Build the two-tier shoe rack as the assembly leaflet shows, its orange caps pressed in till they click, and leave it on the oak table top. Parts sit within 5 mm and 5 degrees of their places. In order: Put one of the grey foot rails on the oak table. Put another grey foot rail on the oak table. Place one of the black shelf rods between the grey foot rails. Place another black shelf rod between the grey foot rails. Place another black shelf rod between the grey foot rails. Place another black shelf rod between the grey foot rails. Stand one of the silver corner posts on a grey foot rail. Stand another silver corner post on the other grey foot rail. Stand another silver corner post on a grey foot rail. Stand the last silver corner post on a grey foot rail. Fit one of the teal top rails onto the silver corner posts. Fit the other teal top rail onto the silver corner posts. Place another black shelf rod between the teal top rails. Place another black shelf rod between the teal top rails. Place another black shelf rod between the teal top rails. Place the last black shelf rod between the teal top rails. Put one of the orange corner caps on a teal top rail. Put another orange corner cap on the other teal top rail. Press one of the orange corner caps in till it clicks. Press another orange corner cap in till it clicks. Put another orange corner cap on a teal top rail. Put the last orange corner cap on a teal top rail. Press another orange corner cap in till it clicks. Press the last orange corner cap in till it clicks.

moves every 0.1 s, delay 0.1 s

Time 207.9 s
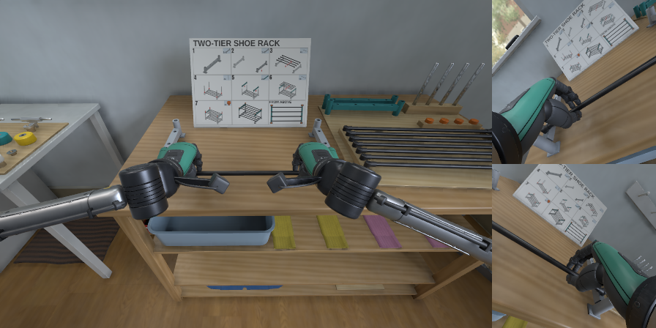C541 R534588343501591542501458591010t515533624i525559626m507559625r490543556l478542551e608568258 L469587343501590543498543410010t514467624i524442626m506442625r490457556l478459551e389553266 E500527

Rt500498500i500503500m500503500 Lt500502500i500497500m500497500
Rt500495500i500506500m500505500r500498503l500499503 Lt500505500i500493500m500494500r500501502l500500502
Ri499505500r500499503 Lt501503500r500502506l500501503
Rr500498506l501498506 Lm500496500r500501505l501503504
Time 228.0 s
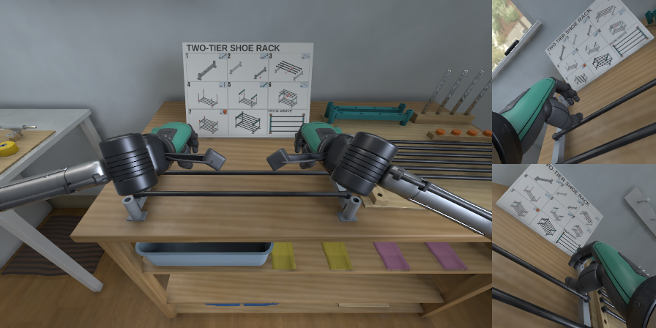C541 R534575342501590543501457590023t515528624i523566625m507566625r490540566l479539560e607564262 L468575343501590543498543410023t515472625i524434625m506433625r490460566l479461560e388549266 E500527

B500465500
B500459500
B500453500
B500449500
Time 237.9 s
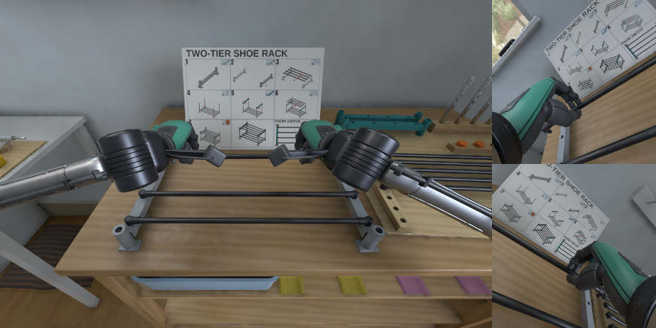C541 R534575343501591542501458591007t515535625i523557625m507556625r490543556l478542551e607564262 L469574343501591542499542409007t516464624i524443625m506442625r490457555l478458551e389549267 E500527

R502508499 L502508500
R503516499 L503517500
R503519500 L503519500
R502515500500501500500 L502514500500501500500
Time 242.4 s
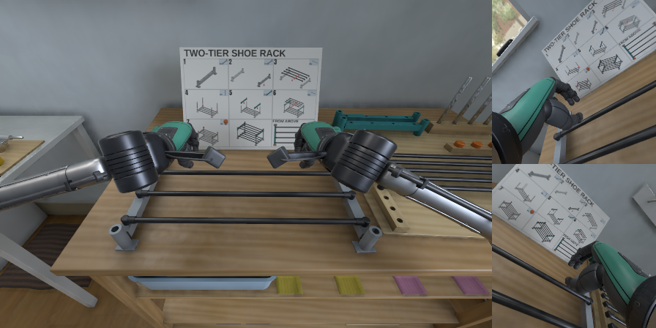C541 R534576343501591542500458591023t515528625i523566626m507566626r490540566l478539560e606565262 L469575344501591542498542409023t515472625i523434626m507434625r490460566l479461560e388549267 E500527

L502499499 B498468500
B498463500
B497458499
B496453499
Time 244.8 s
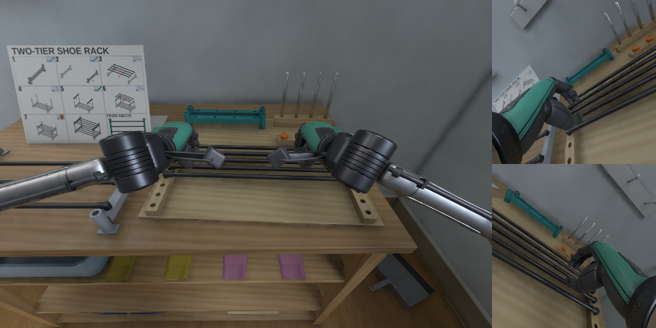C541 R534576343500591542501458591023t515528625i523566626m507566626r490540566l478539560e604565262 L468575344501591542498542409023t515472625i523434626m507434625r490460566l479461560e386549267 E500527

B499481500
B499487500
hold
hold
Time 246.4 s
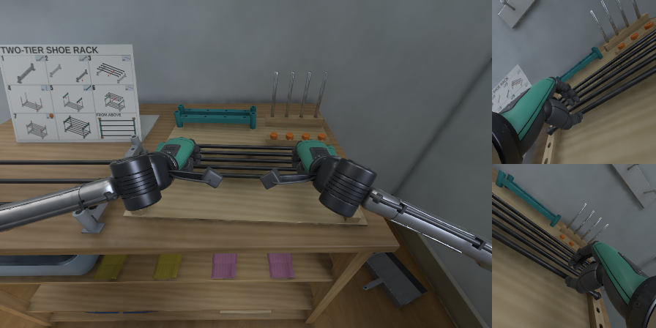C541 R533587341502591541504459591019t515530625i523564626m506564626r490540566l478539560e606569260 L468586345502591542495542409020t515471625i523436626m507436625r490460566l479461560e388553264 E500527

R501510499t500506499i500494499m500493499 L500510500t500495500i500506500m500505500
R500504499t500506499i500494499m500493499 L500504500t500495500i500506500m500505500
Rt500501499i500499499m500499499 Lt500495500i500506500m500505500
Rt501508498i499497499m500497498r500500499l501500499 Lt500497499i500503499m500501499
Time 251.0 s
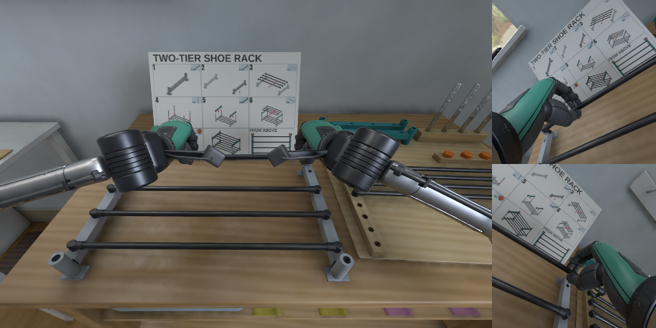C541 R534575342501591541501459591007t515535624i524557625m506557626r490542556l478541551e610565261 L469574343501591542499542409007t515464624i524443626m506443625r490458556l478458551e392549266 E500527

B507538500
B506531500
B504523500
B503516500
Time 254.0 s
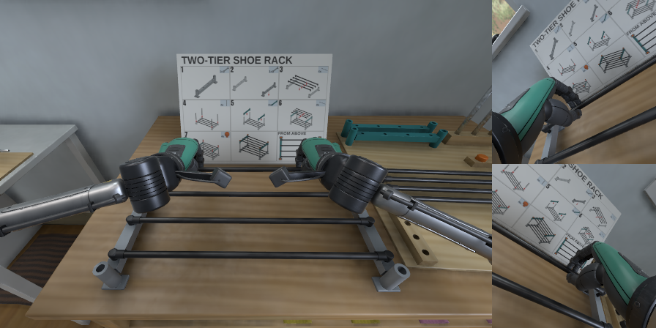C541 R536585342501591542502458591007t515535624i524557625m507557625r490543556l478541551e608568258 L470585344501590543498543410007t516465625i524443626m507443626r490457556l478458551e390554266 E500527

R500500499
hold
hold
hold
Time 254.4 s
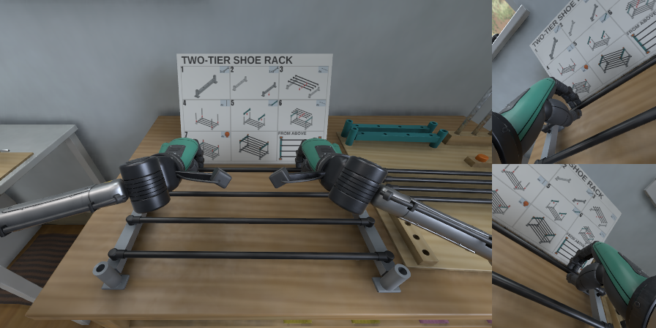C541 R536585342501591542502458591007t515536624i524557625m507557625r490543556l478541551e608568258 L470585344501590543498543410007t516465625i524443626m507443626r490457556l478458551e390554266 E500527

R500502500501500500500 L500502499
R500505500501499500500 L500504498501500500500
R500506500501499500500 L500505498501499500500t503482493m499507496
R500505500501499500500 L501505498501499500500
hold
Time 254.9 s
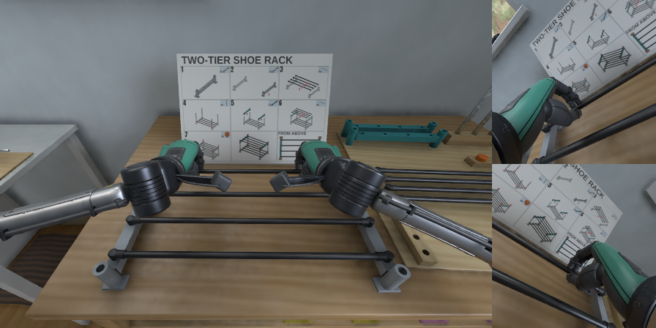C541 R536587342501590543501457590007t516535624i524557625m507557625r490543556l478541551e609568256 L470586344501590544499544410007t516464624i524443626m507443625r490457556l478458551e390555266 E500527

R500501501
hold
hold
hold
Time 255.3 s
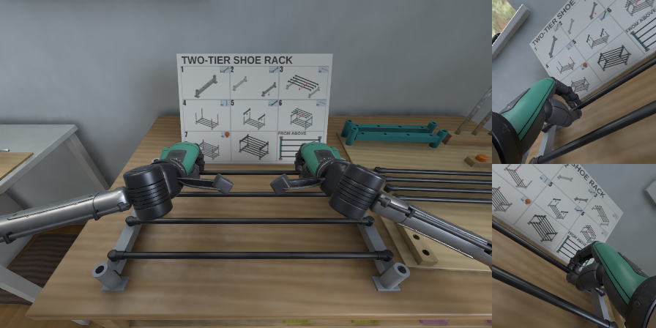C541 R536588343501590544500456590007t516535624i524557625m507557625r490543556l478541551e609569256 L470587344501590544499544410007t516464624i524443626m507443625r490457556l478458551e390555266 E500527

R500500499t501509497i499496499m499496498 L500500500t501491497i499506498m499504498
R500501499t500501500i500499500m500499500 L500501500t500501500i500501500m500501500
Rt500499500i500501500m500501500 Li500499500m500499500
Rt500499500i500502500m500502500 Lt500501500i500498500m500498500
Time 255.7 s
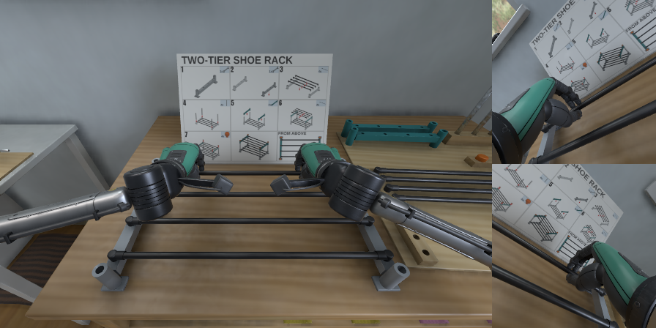C541 R536588343501590544500456590010t515534625i524558626m507558626r490543556l478541551e609569256 L470587344501590544499544410009t515467625i525442626m507442625r490457556l478458551e390555266 E500527

Rt500498500i500502500 Lt500501500i500498500m500497500
Rt500497500i500503500m500503500 Lt500502500i500497500m500497500
R500500500t500494500i500506500m500506500r500499504l500500502 Lt500506500i499493500m500494500r500502503l500501503
Rt500496500l500499503 Lt500505500r500503504
Rr500498507l501498506 Lr500502506l501502506
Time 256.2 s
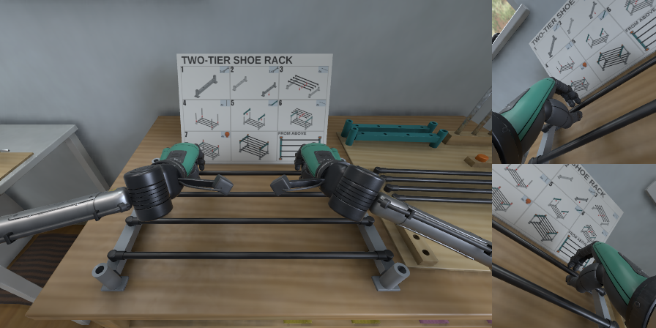C541 R536588343501590544500456590017t515530625i524562625m507562626r490542557l478541552e609569256 L470587344501590544499544410016t515469625i524438626m507438625r490458557l478459551e390555266 E500527

R500494500 L500494500i500499499l500501503
R500481500500501501500r500500503l500500503 L499481500500500499500
R501473502499501505500t500498500i500502500m499502500r500500502l500500502e502490506 L498474502499500496500t500501500i500499500m500498500r500500502l500500502e496487500
R503476506498501511500r500500502 L495476506498499490500r500500502
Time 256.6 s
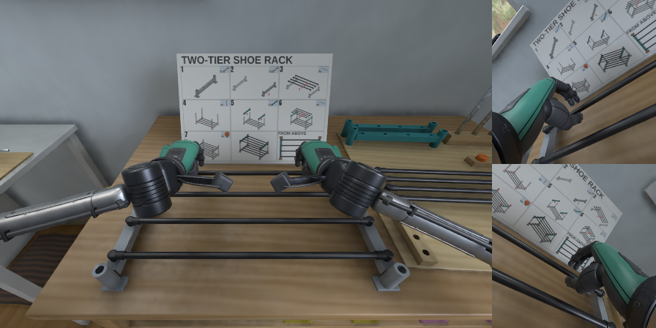C541 R536584343500590544502456590023t515528625i524566626m507566626r490541563l478540558e609567258 L470583344502590544499544410023t515472625i524434625m507434625r490460563l478460556e389553266 E500527

R505482509498502516500i500501500 L493482509497498484500t500501500i500499500r500500502
R505486511497502518500r500500501l500500501 L492486511497498481500r500500502l501500502
R506487512497502519500 L492487511497498480500
R506488511497502520500 L491487511497498480500
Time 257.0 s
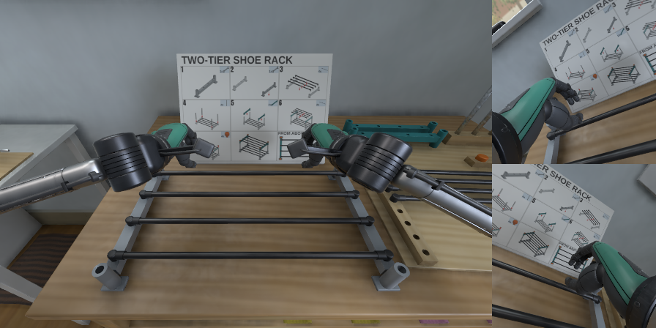C541 R537577346483590541512461591026t515527625i524567626m506567626r490541565l478539559e610565257 L469576347518590541509540409025t515473625i524433625m507433625r490460565l478461558e387551263 E500527

R506488511497502520500 L491488511497498480500
R505488511497502519500 L492488511497498481500
R505488511497503519500 L491488511497498481500
R505488511497503519500e503498497 L491488511497498481500
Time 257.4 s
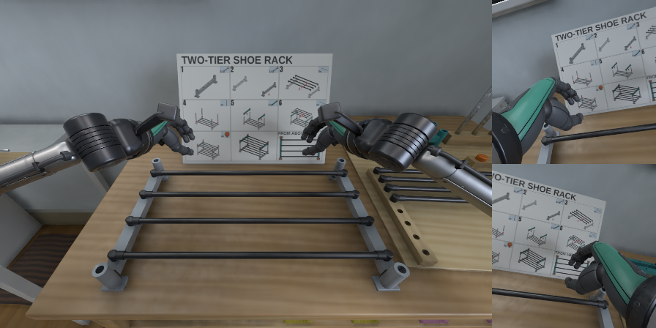C541 R538572351460583538524470592026t515527625i524567626m506568626r490541565l478539559e612565254 L466570351542583537522531407025t515473625i524433625m507433625r490460566l479461559e383550259 E500527

R505490510497502518500 L492489510497498482500
R504491508498502514500 L494491508497498485500e497496496
R502495505499501510500 L496494505498499490500
R501497502
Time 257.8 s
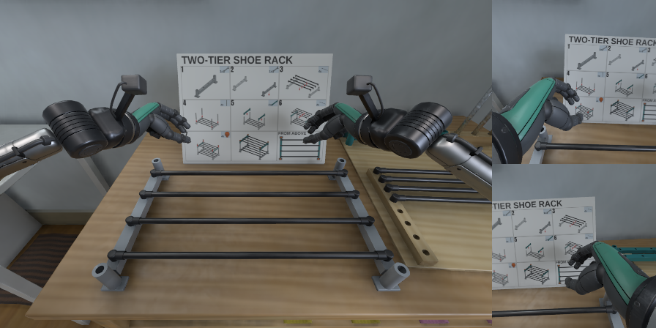C541 R539567355441572537534481592026t515527625i524567626m506568626r490541565l478539559e613565253 L464566356561572535531519407025t515473625i524433625m507433625r490460566l479461559e381549256 E500527

hold
R500499500500500500500
hold
hold
R500500499
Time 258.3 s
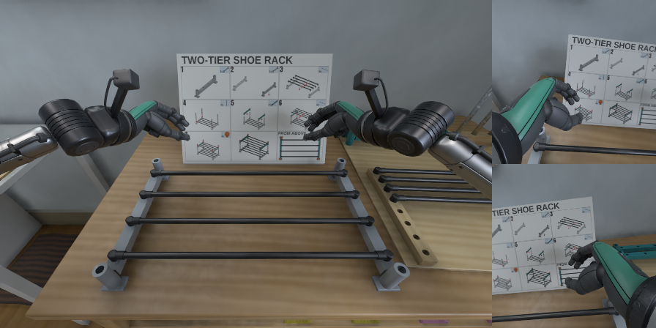C541 R539566355438570537535483592026t515527625i524567626m506568626r490541565l478539559e613565253 L463565356563569535532518407025t515473625i524433625m507433625r490460566l479461559e381549256 E500527

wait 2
R500496500e497502500 L500496500
R500488499e490505499 L501488499501500500500e505507498
R500478498501500500500e484503497 L501478499e510510496
R500474498e481499496 L499475498e513508496
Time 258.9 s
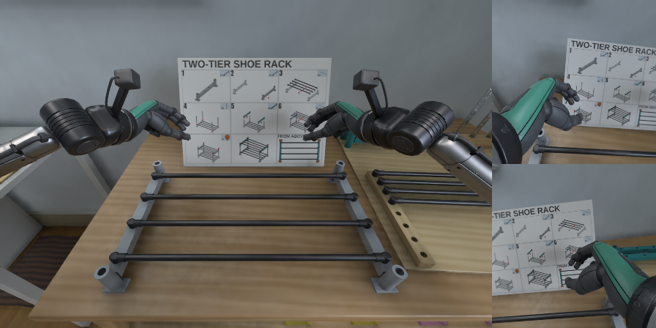C540 R539566357438570537535482592026t515527625i524567626m506568626r490541565l478539559e609570254 L464564358563569535531518407025t515473625i524433625m507433625r490460566l479461559e383555257 E500527

R500475499e480496497 L499474499e515505496
R500481501e479496497 L500481500e517506497
R500488502499500500500e479497495 L500489502e518507496
R500497501e482505497 L500498502499500500500e517514497
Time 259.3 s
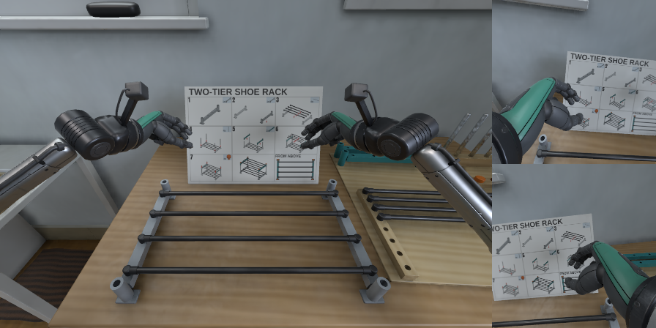C537 R539568362438569537535482592026t515527625i524567626m506568626r490541565l478539559e603580259 L463566363563569535532519407025t515473625i524433625m507433625r490460566l479461559e388567261 E500527

R500502500e489507499 Le511513499
L501503500
R500498501
R500498500
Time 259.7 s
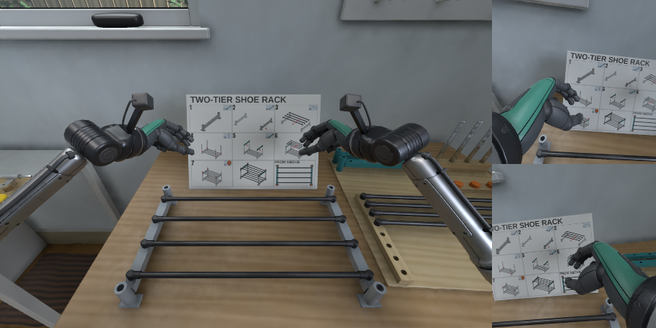C536 R539571363438570536535483592026t515527625i524567626m506568626r490541565l478539559e598584258 L463569364563569534532517407025t515473625i524433625m507433625r490460566l479461559e393573261 E500527

hold
B500497500
B500493500
B499488500
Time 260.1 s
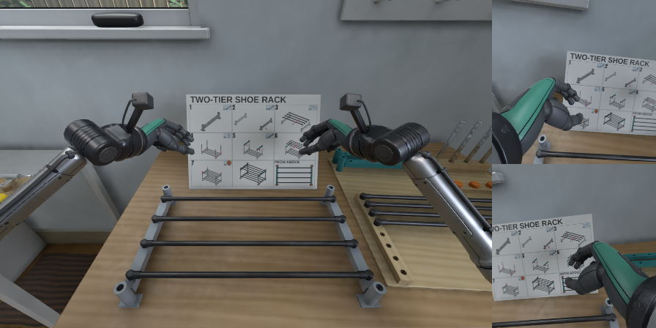C536 R540570363438570537535482592026t515527625i524567626m506568626r490541565l478539559e599584259 L464569364563569535532518407025t515473625i524433625m507433625r490460566l479461559e393573261 E500527

B499483500
B499477500
B499472500
B499467500
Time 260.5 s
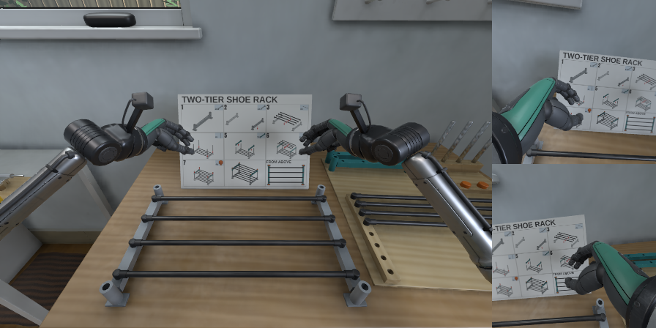C536 R540570363438570537535482592026t515527625i524567626m506568626r490541565l478539559e597584259 L464569364563569535532518407025t515473625i524433625m507433625r490460566l479461559e392573262 E500527

B499463500
B499458500
B498454499
B498451499
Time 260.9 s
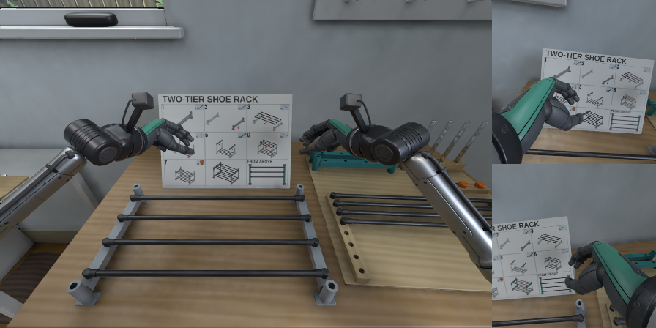C536 R540570363438570537535482592026t515527625i524567626m506568626r490541565l478539559e596584259 L464569364563569535532518407025t515473625i524433625m507433625r490460566l479461559e391573261 E500527

B498448500
B498444500
B498440500
B498438499
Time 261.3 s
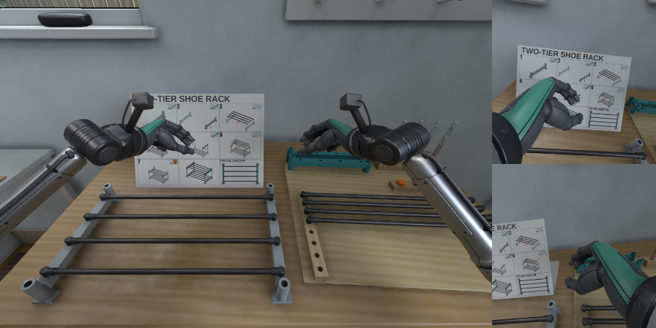C536 R540570363438570537535482592026t515527625i524567626m506568626r490541565l478539559e596584259 L464569364563569535532518407025t515473625i524433625m507433625r490460566l479461559e390573261 E500527

B498436500
B498435500
B498433500
B497432499
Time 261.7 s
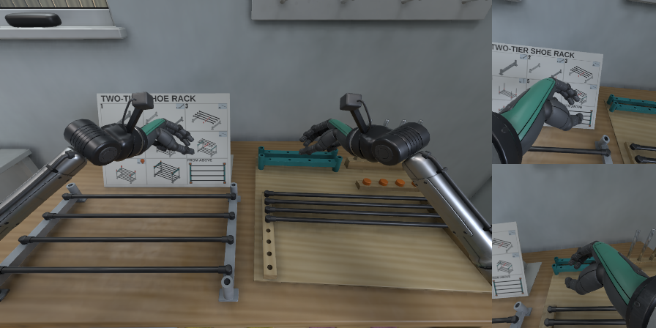C536 R539570363438570537535483592026t515527625i524567626m506568626r490541565l478539559e595584259 L464569364563569535532518407025t515473625i524433625m507433625r490460566l479461559e389573262 E500527

B497431499
B497431500
B498431500
B498431500
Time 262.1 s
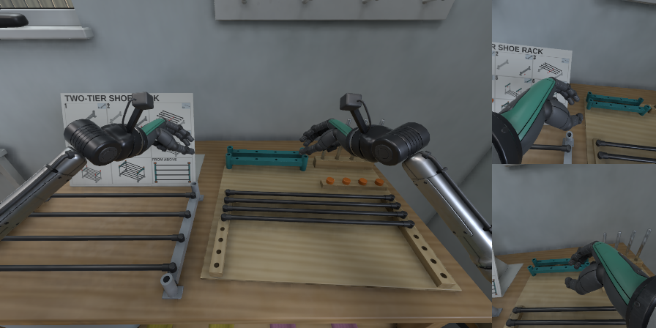C536 R539570363438570537535483592026t515527625i524567626m506568626r490541565l478539559e595584259 L463569364563569535532518407025t515473625i524433625m507433625r490460566l479461559e389573262 E500527

B498432499
B498434500
B498436500
B498438500
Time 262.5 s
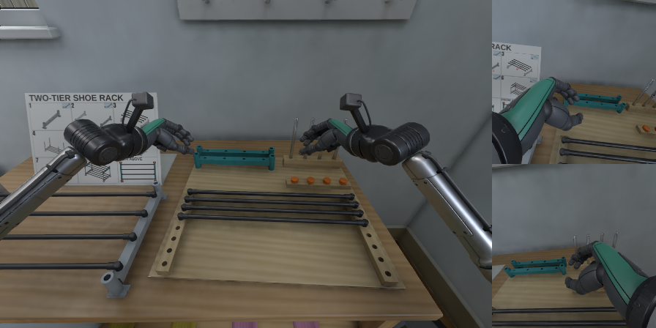C536 R539571363438570537535483592026t515527625i524567626m506568626r490541565l478539559e595584259 L463569364563569535532518407025t515473625i524433625m507433625r490460566l479461559e389573262 E500527

B497440499
B498443499
B498446500
B498450500
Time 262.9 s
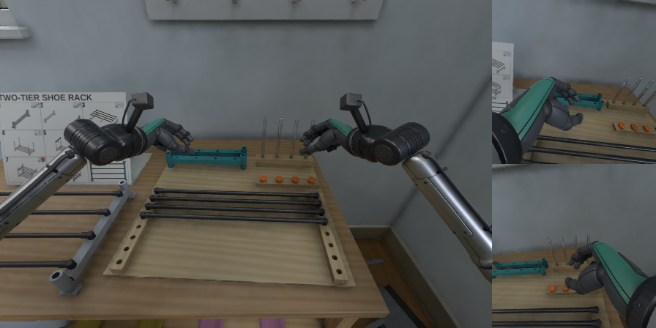C536 R539570363438570537535483592026t515527625i524567626m506568626r490541565l478539559e598584259 L463569364563569535532518407025t515473625i524433625m507433625r490460566l479461559e392573262 E500527

B498454500
B499458500
B499462500
B499467499
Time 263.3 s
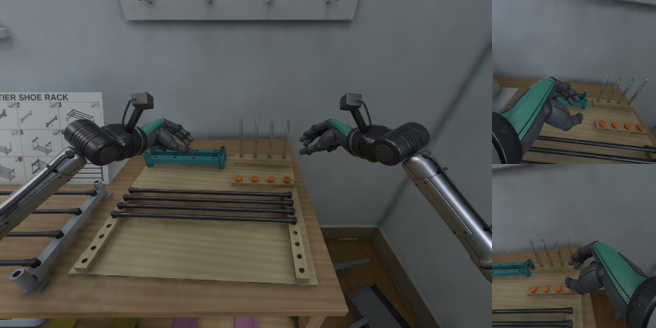C536 R539570363438570537535483592026t515527625i524567626m506568626r490541565l478539559e596584259 L463569364563569535532518407025t515473625i524433625m507433625r490460566l479461559e390573262 E500527

B499472499
B499476500
B499481500
B499487500
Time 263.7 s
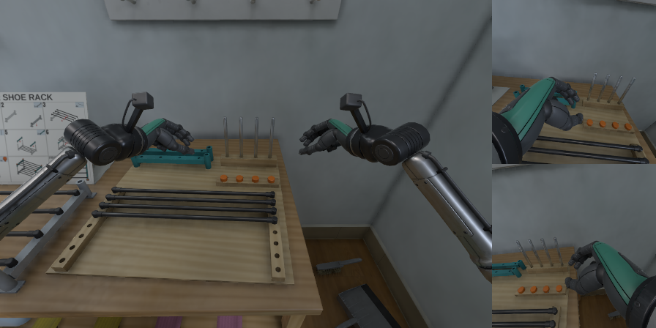C536 R539570363438570537535483592026t515527625i524567626m506568626r490541565l478539559e598584259 L463569364563569535532518407025t515473625i524433625m507433625r490460566l479461559e392573261 E500527

B500492500
hold
hold
hold
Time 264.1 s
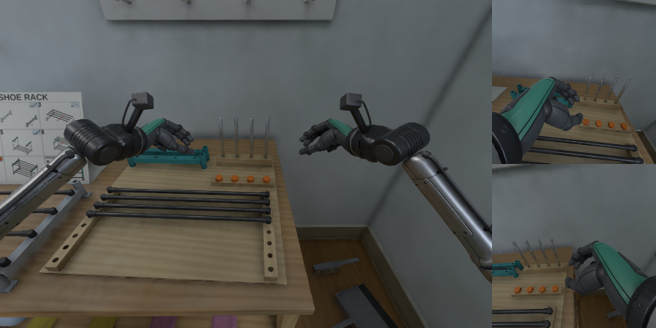C536 R539570363438570537535483592026t515527625i524567626m506568626r490541565l478539559e598584259 L463569364563569535532518407025t515473625i524433625m507433625r490460566l479461559e392573261 E500527

hold
hold
hold
hold
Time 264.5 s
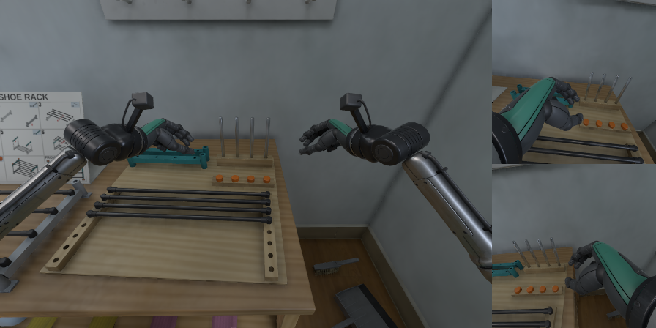C536 R539570363438570537535483592026t515527625i524567626m506568626r490541565l478539559e598584259 L463569364563569535532518407025t515473625i524433625m507433625r490460566l479461559e393573261 E500527

hold
R499504505501502504500 L499503505501498496500
R499509510503505508500 L499507511503495492500
R499514515504507512500 L500511517504492488500
R499516518504509514500 L500512520504491486500
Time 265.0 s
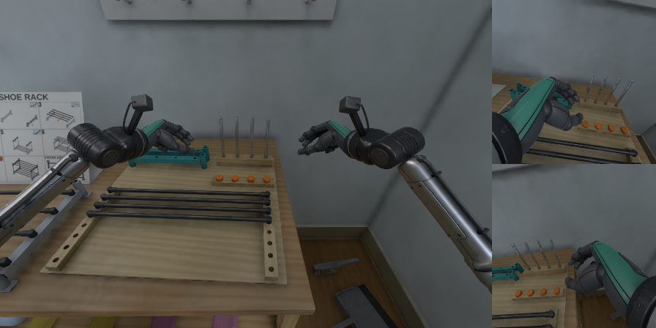C536 R539572366436566540539483591026t515527625i524567626m506568626r490541565l478539559e596586258 L463570367566565538536517408025t515473625i524433625m507433625r490460566l479461559e394575261 E500527

R498517520504509515500 L499512521505491485500
R498517519505509515500 L499512520505490484500
R498518519505510515500 L500513520505490484500
R497517519505510516500 L500513520505490485500
